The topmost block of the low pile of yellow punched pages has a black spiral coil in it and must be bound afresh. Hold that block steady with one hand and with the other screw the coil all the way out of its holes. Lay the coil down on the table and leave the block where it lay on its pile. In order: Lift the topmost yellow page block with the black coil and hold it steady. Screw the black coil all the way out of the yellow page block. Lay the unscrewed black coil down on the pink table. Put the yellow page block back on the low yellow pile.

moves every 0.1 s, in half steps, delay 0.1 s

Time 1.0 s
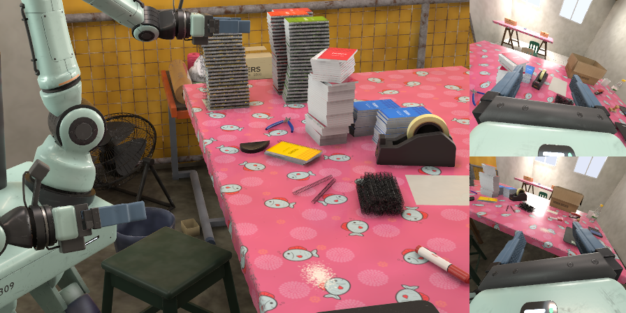C522 R461627502589507545543457421094e376557487 L508585660598507519520488403094e404544603

hold
L502512496500502506500
L505532488501504516497
L509556480503508528500
L511574473504510538500
L512586471504512544500
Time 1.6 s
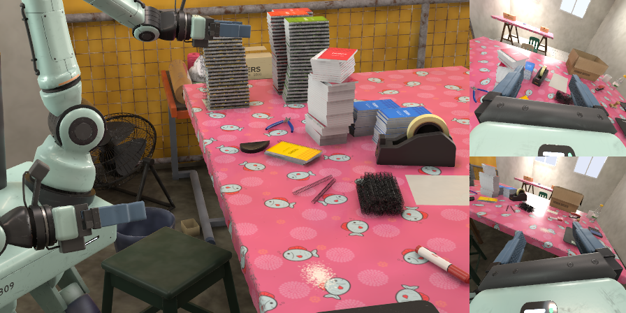C522 R461627502589507545543457421094e376557487 L509590658597516517518490402091e405544603

L512592469504512546496
L509592472506512546500
L507592474508510546500
L505588482512508547500
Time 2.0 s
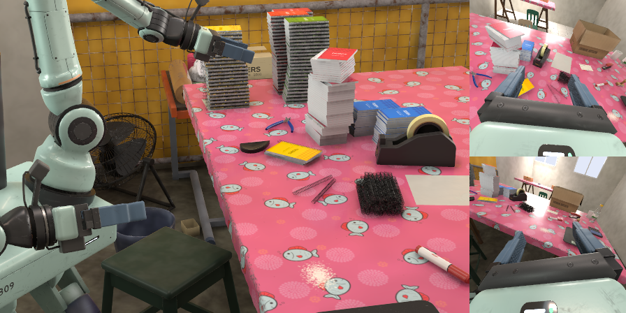C522 R461627502589507545543457421094e376557487 L511605653591539511513496401087e408544605

L501586490516508547495
L496582500520506547500
L494578508522504545500
L497570514526504541500
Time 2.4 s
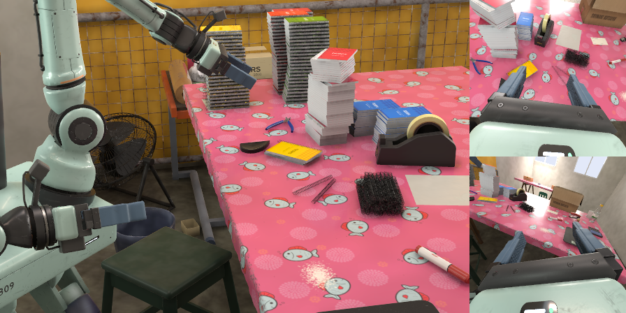C522 R461627502589507545543457421094e376557487 L511618652579561512509508401082e416544605

L505564518530504536494
L515552523537506530500
L525542525541508524497
L533532528543510520500
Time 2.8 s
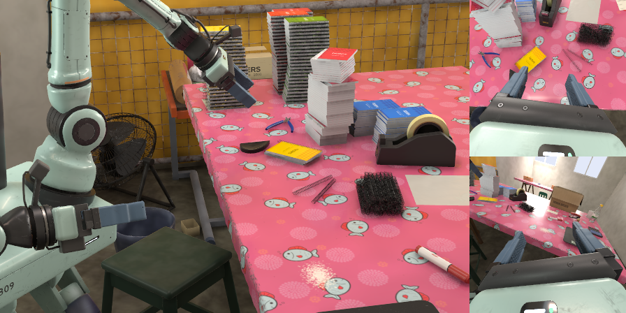C522 R461627502589507545543457421094e376557487 L513629655564573523502529404073e425544605

L543524526545512514497
L549516525546514510500
L555510519546516508496
L561506515546518506500
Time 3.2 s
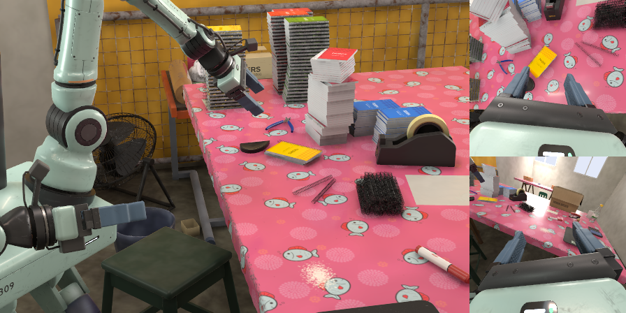C522 R461627502589507545543457421094e376557487 L519632659561571535494549413066e433545608

L565502513546518504496
L562504511546518504500
L556506509546516508497
L536516510541510516500
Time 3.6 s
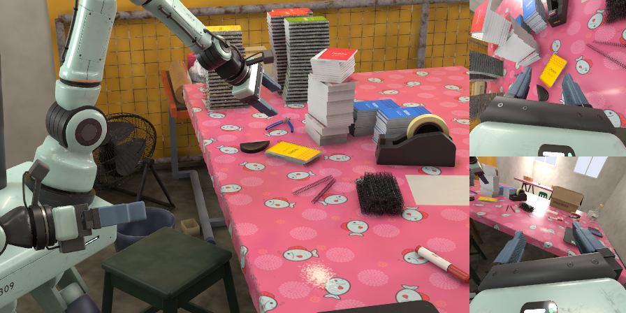C522 R461627502589507545543457421094e376557487 L530633661563561547482571432059e440548612

L513526515537504526497
L495542524532498532500
L488558533532494532500
L500574544533492524500
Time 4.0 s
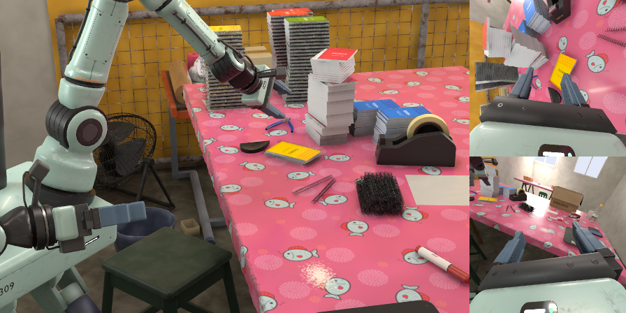C522 R461627502589507545543457421094e376557487 L531638664556560557472579445056e447551617

L517584553532494508500
L529580554526498495500
L532568548521500489500
L524548531514500491500
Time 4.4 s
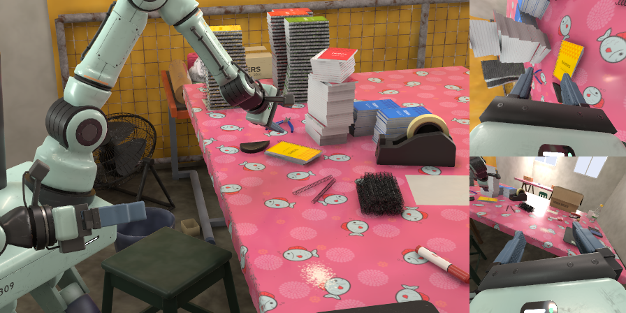C522 R461627502589507545543457421094e376557487 L534650672551552568469585458056e460561628

hold
L506510506
hold
hold
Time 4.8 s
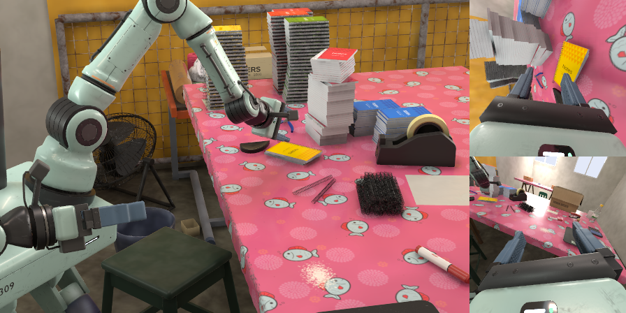C522 R461627502589507545543457421094e376557487 L536655675553547571472588463056e463565631

L505508510506500494500
L511514521515502489500
L518524531523502483500
L522526535527502479500
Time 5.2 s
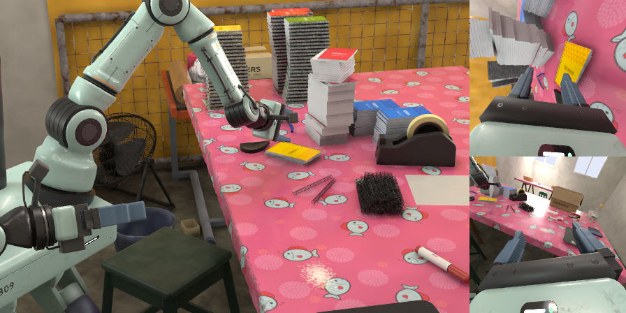C522 R461627502589507545543457421094e376557487 L537657678555540573476592468056e466569633

L520530531527502477500
L517532527525502479500
L513530519519502485500
L509528514514500491500
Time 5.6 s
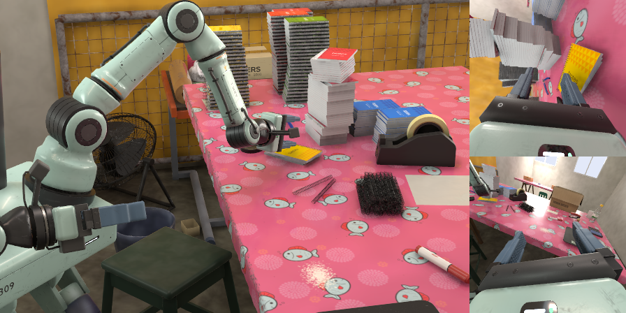C522 R461627502589507545543457421094e376557487 L540662682559523577486597481056e473580639

L506518508508500494500
hold
hold
hold
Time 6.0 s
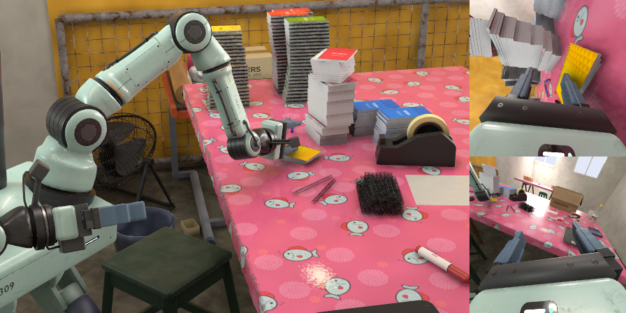C522 R461627502589507545543457421094e376557487 L541664683560519578488598485056e476585640

hold
L500504500
L500506500
L500510500
L500510500
L500512500
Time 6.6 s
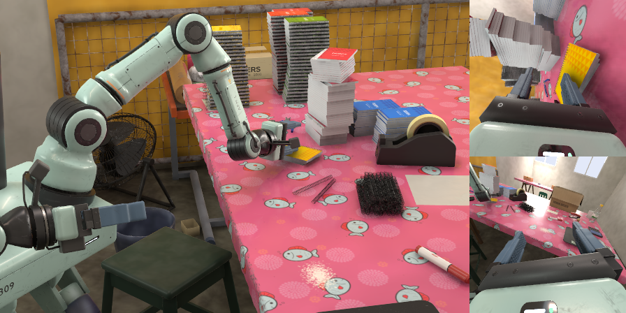C522 R461627502589507545543457421094e376557487 L541665683560519578488598485056e476585640

L500510500
L500510500
L500508500
L500500500
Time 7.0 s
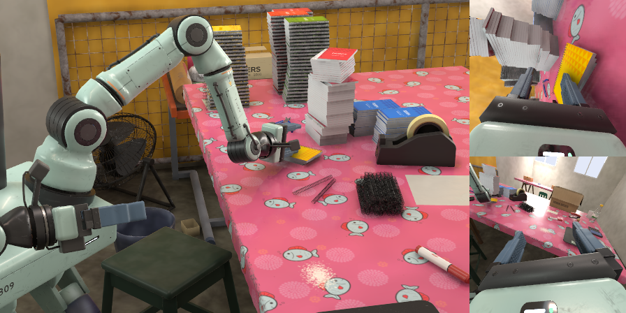C522 R461627502589507545543457421094e376557487 L541666683560518578489598485055e477587640

hold
hold
hold
hold
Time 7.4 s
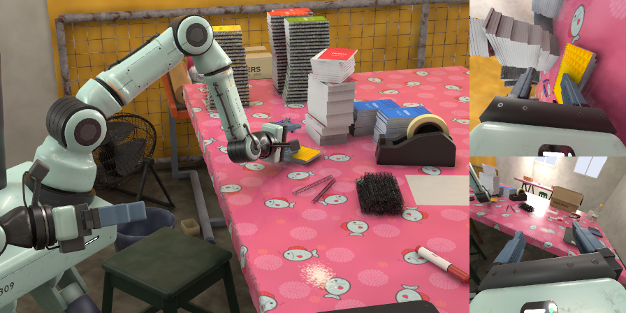C522 R461627502589507545543457421094e376557487 L541666683560519578489598485056e476586640

hold
L494500494
L491500488
L487500483
L489500485
L493496490
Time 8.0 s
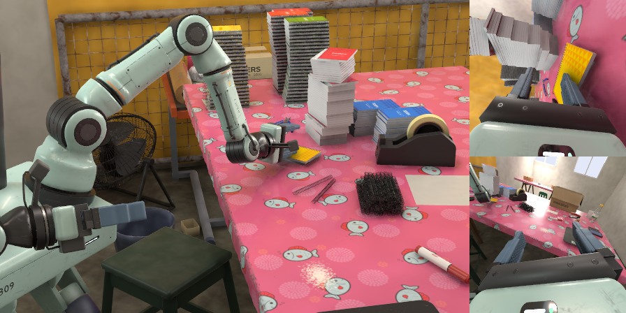C522 R461627502589507545543457421094e376557487 L540666682560519578488598485056e476585640

L493490490
L483488477
L472490463
L464498454
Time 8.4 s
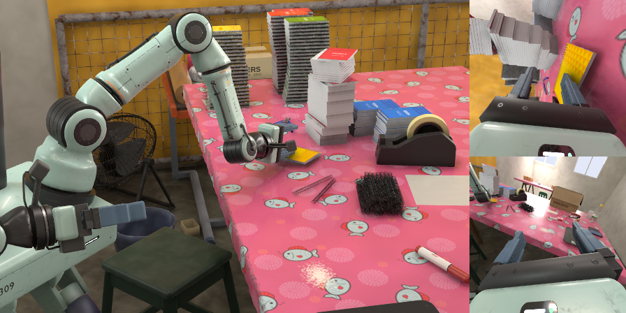C522 R461627502589507545543457421094e376557487 L538665679560519578488598485056e476583638

L466504454
L476512469
L487518481e508516506
L494516494
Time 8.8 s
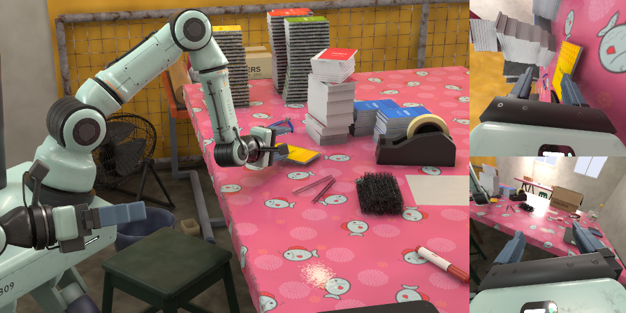C522 R461627502589507545543457421094e376557487 L533665672560519578488598485056e477583637

L498512498
hold
hold
hold
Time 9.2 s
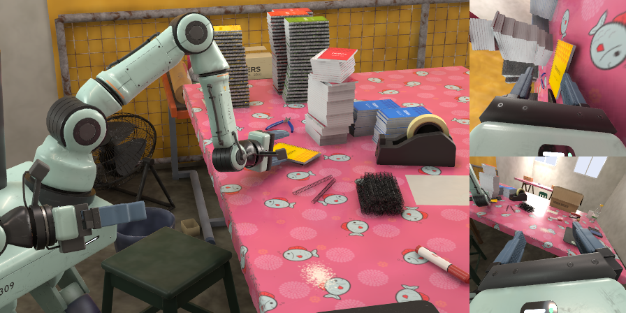C522 R461627502589507545543457421094e376557487 L533667672560519578488598485056e477585638

L500508502
L500518502500498500500
L502522504
L504520506
L507510510
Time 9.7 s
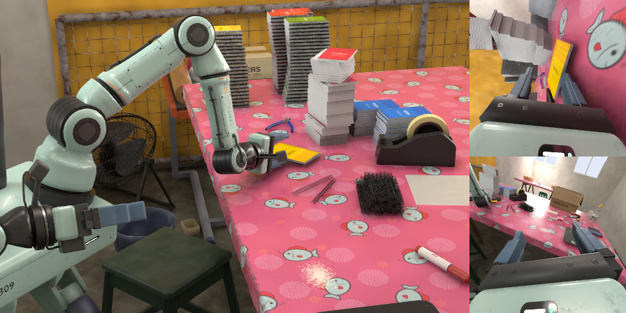C522 R461627502589507545543457421094e376557487 L533669672559519579489598485056e478587638

L511504515
L511502515
L511500515
L507500510
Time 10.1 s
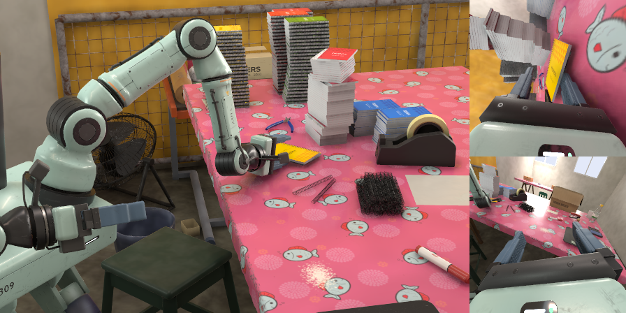C522 R461627502589507545543457421094e376557487 L534670674559519579489598485056e479588639

hold
hold
L500500502500500500485
L500502500496500502500
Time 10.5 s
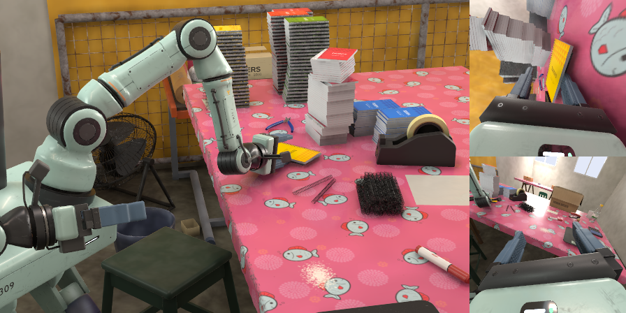C522 R461627502589507545543457421094e376557487 L535670675559519579489598485041e478588639

L500502500492500506485
L500502498490500507500
L498502498490500509486
L500500498490500509500
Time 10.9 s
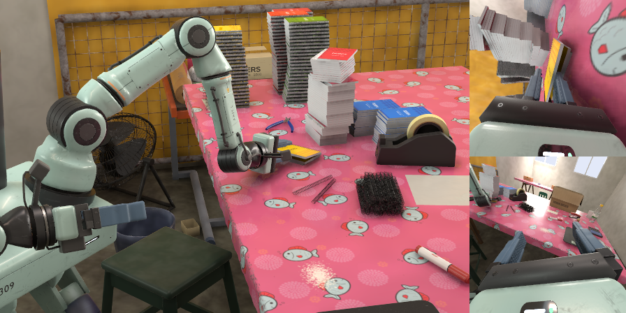C522 R461627502589507545543457421094e376557487 L535671675558524578486597481014e477586639

L500502498490500507500
L500500500492500506500
hold
hold
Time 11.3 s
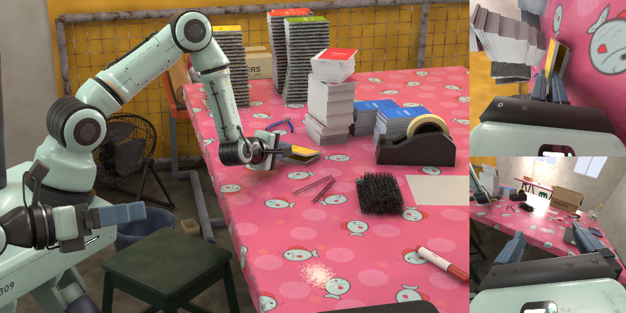C522 R461627502589507545543457421094e376557487 L535671675557530576482595476012e476583638

L500500500500500500488
L500500500500500500500
hold
hold
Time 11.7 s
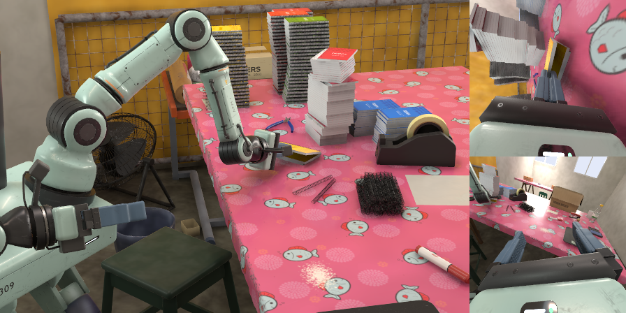C522 R461627502589507545543457421094e376557487 L535671675557530576482595476005e476583638

L500498498
L496488496
L492476492
L489454485
L485438479
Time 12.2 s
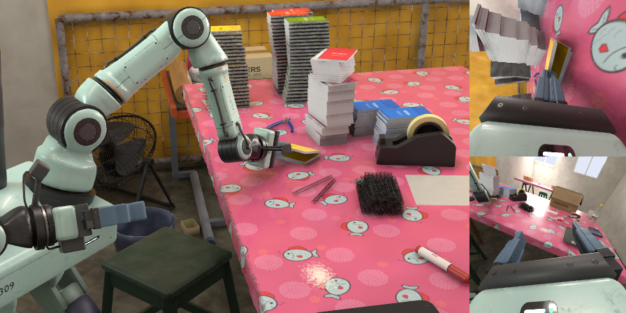C522 R461627502589507545543457421094e376557487 L534667674557531576482595475005e474580637

L483428475
L483432477
L487450485
hold
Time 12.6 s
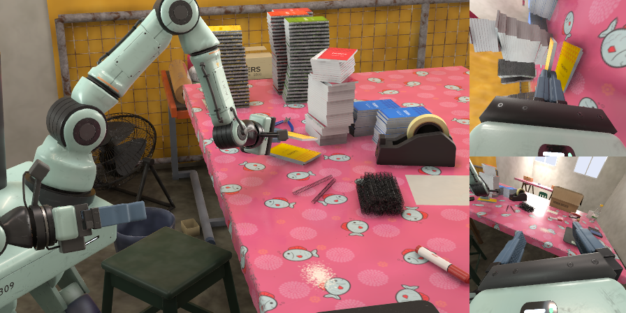C522 R461627502589507545543457421094e376557487 L531656670557531576482595475005e469570632

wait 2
L500500500
hold
L505496486500502500500e498500502
L510488460500504500500e496494494
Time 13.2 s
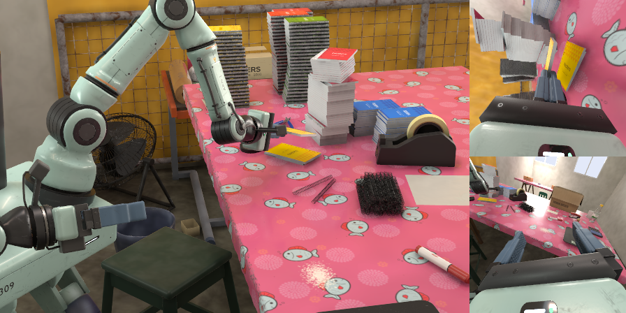C522 R461627502589507545543457421094e376557487 L531656670557531576482595475005e468569631

L520478427500508500500
L527468397500512500500
L534462376500516500500
L535460366500518500500
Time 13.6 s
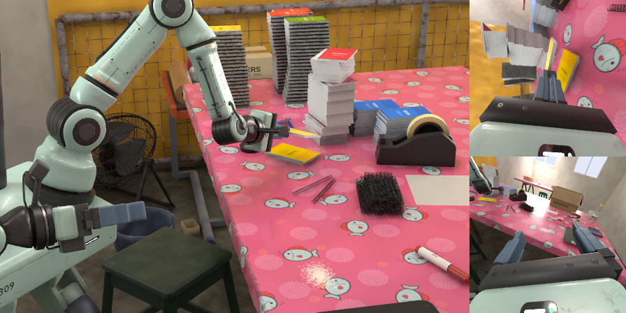C522 R461627502589507545543457421094e376557487 L534652659561531573480595476005e467567627

L535462364500518500500
L535460364500518500500
L537460364500516500500
L537458364500516500500
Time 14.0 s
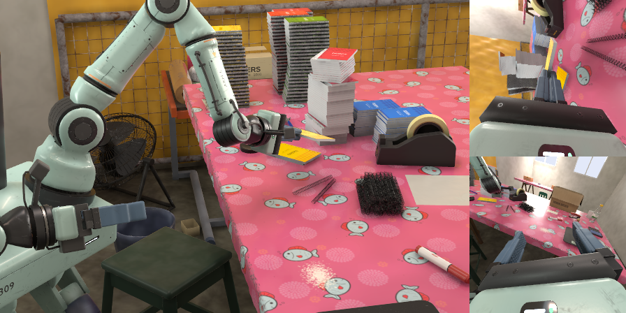C522 R461627502589507545543457421094e376557487 L540646637567531567478595478005e468565621

L535460364498518500500e513504475
L535460364498518500500
L533460364498518500500
L531460361500520500500
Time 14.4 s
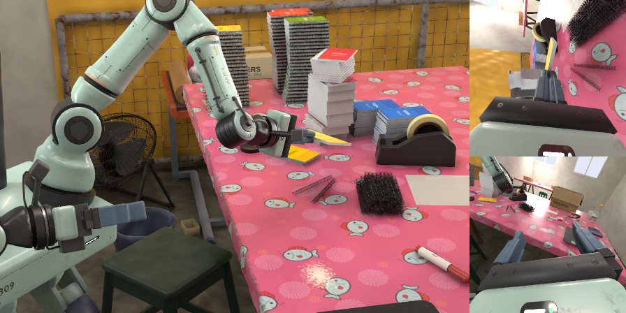C522 R461627502589507545543457421094e376557487 L546639612574532559476595480005e470566617

L525460361500522500500
L519460359500526500500
L511460358500528500500
L503460356500530500500e511506473
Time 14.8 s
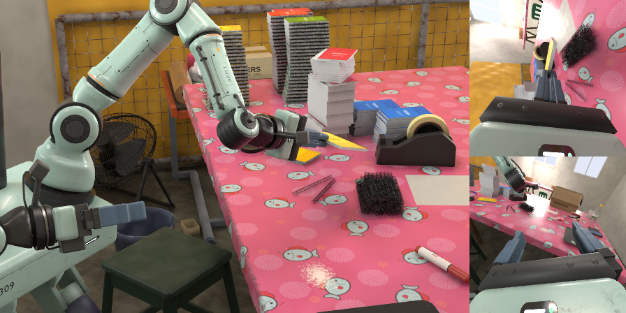C522 R461627502589507545543457421094e376557487 L550633593580532551473595483005e473567611

L493460355498534500500e507504474
L485460355498538502500e501500476
R504496494496498498495 L475462357498542502500e495492478
R513490483490496493500 L465462358498546500500e489488479
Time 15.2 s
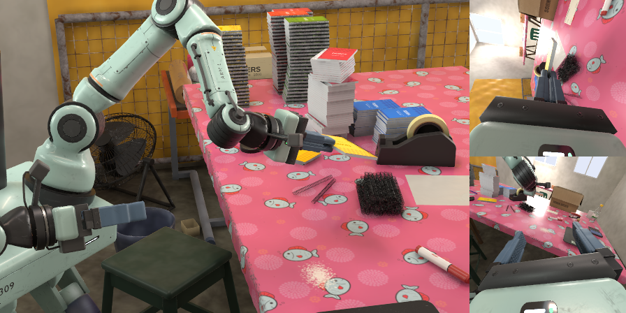C522 R461627502589507545543457421094e376557487 L549627570588533535470594487005e473567607

R526482467483492489491 L453464363498548500500e485484483
R537476452475488483500 L445468371498550500500e481480489
R545472442469484480491 L436470381500550502500e476478493
R547468436467484478500 L430474388498550500500
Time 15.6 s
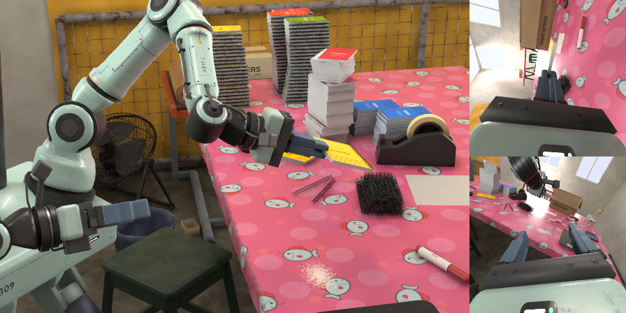C522 R466624496587506549544445429071e379558486 L540621545594533507467594496005e471564605

R550468432465484476491 L425476394498550500500
R550466432465484476500 L421478400498550502500
R552468433463484476491 L419476400498550502500
R552466433465484476500 L419478402500550502500
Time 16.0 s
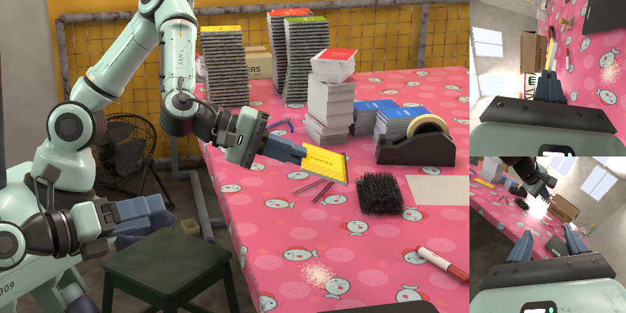C522 R473619486583505555542429444053e384562482 L530617530593534483466594503005e466560605

R551468435465484476491 L417478402498550500500e480486503
R553468437465484476500 L417478404498550500500e486490503
R558474453465484476496 L417478406498550502500e490494501
R565480477467484478500 L417478408498550502500
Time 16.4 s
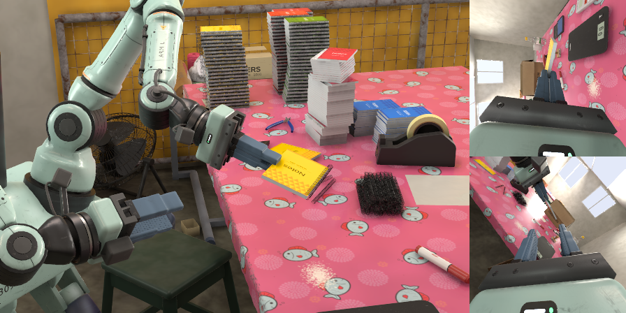C522 R482614476578506562536414463040e391567478 L516614515585534459468594512005e463558605

R566488503473488481500 L422480414498546502500
R559496523481490487500 L434484427498540500500
R543500526488494491500 L451486445500528500500
R525502521494498496500 L472492469500516500500
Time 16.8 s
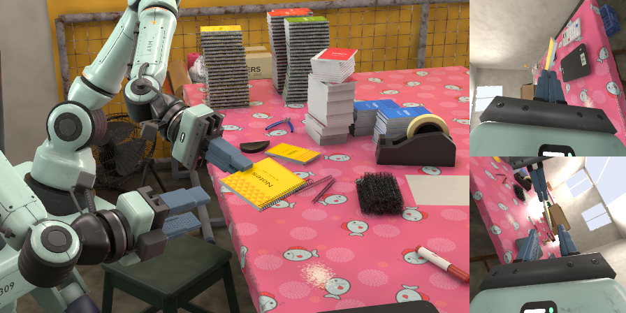C522 R493612477574508567529407479040e397572477 L503611500570534438472594519005e463558604

hold
hold
hold
hold
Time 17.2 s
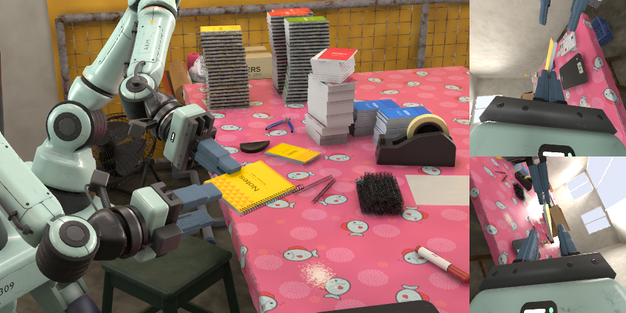C522 R494612478574508567528406480040e398572478 L502610498568534435472594520005e463558604

R513502511500500500496
R529504525500500500491
R550506545
R561506555500500500496
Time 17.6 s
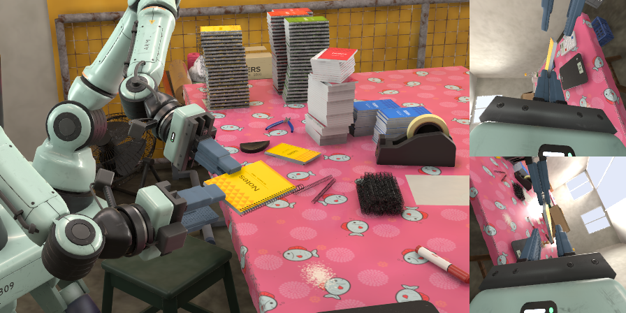C522 R498612481574508567528406480031e400572478 L502610498568534435472594520005e463558604

R563506555
R555504551
R544506540
R534504532
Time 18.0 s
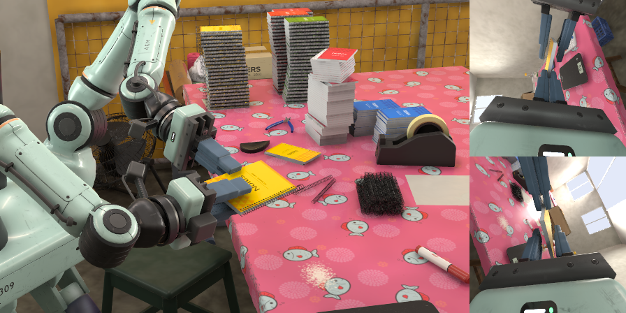C522 R507613489574508567528406480027e405574480 L502610498568534436472594520005e463558604

R523502521
R511502511500500500497
R504500502500500500497
hold
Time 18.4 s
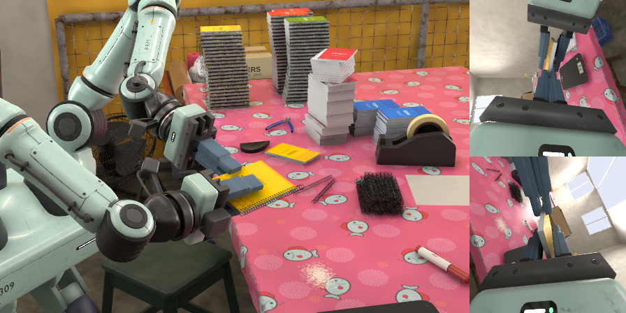C522 R510614492574508567528406480024e406574481 L502610498568534436472594520005e463558604

R500500500500500500476
hold
hold
hold
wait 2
